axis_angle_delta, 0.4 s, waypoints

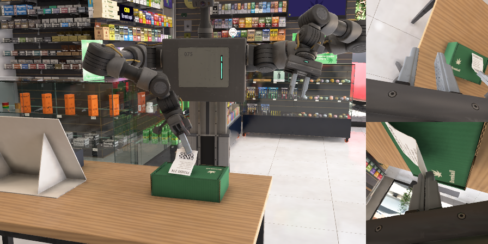R 477 -16 140, 50 44 -75, -86 12 -50, 0. L 498 342 346, 48 -22 -85, 2 -96 27, 26. Base. Camera 1813 176 494, -97 -15 -18, -15 99 -1

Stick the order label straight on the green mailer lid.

right position: -0.8 0.1 -2.6; gripper: 0.0
left position: 0.0 0.0 0.0
base: 0.0 0.0 0.0
